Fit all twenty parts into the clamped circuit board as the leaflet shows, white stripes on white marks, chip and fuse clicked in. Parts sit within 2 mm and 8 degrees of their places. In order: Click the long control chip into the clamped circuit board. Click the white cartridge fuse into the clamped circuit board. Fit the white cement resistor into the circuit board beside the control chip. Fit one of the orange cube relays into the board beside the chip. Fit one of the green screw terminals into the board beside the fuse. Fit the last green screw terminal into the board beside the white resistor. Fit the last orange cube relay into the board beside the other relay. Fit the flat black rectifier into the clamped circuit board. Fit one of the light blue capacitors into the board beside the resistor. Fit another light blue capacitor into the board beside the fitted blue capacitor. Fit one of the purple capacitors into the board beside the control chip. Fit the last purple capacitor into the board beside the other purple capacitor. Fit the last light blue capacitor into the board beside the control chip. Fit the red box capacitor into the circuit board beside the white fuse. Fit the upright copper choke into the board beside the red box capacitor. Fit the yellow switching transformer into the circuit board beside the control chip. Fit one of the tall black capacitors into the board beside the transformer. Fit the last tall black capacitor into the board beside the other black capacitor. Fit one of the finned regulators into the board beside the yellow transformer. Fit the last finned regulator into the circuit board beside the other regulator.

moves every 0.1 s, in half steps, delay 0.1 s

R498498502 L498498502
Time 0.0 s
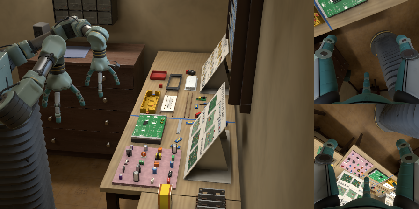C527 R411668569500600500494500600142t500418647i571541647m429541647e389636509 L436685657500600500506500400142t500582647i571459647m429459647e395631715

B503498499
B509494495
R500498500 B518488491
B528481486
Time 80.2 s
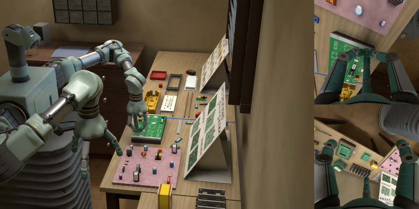C527 R451667489500600500514500599142t500418647i571541647m429541647e404637445 L476731642500600497423498436011t500514647i512493646m489494646e442657704

L491528553500540500500
L495522524
L498512508t500497498i497503498m502501499
hold
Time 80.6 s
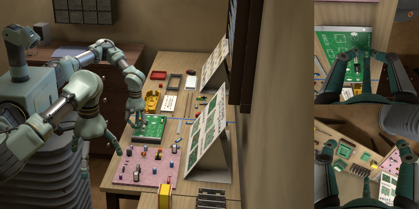C527 R451667489500600500514500599142t500418647i571541647m429541647e404637445 L474735654499600496407498462011t500514647i512493646m489494646e433659711

L498500500
hold
hold
hold
hold
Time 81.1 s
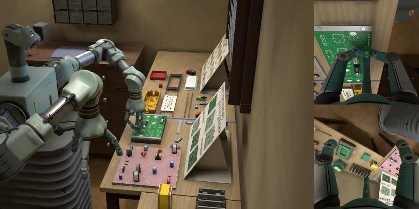C527 R451667489500600500514500599142t500418647i571541647m429541647e404637445 L474736654499600496407498463011t500514646i513493646m489494646e433659711

L498498498
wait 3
L498498500500500498500
L498498502498502498500t500496498m501502499
L498500502
L498502502
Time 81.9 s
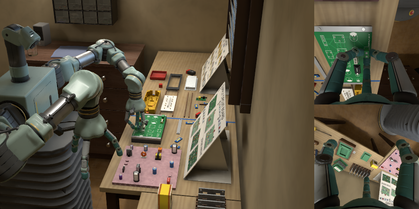C527 R451667489500600500514500599142t500418647i571541647m429541647e404637445 L474736654500600496407498463011t500514646i513493646m489494646e433659711

L498504500
L498504500
L498506500
L500506500
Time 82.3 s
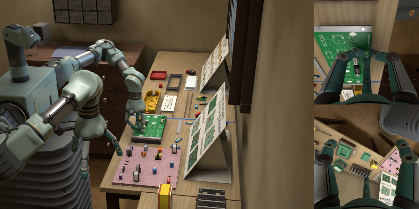C527 R451667489500600500514500599142t500418647i571541647m429541647e404637445 L474737654500600495407498464011t500514646i512493646m489494646e433660711

hold
hold
Li497504498m502501499
Li496504498
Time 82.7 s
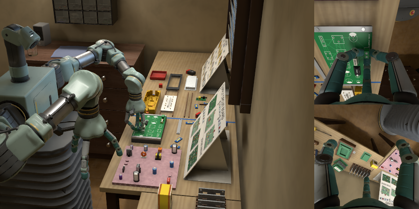C527 R451667489500600500514500599142t500418647i571541647m429541647e404637445 L474738654500600495407498464011t500514646i512493646m489495646e433660711

Lm503501499
hold
L498498500
L498494500
L498492500
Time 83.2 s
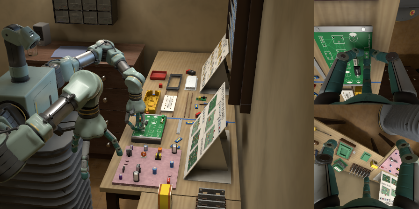C527 R451667489500600500514500599142t500418647i571541647m429541647e404637445 L474738654500600495407498464011t500514646i512493646m489494646e433660711

L498488500
L498488500t500496499i497503498m501501500
hold
hold
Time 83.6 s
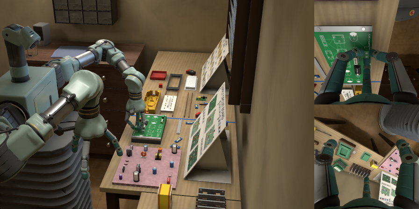C527 R451667489500600500514500599142t500418647i571541647m429541647e404637445 L474736654500600495407498464011t500514646i512493646m489494646e433660711

Lm501501499
hold
hold
hold
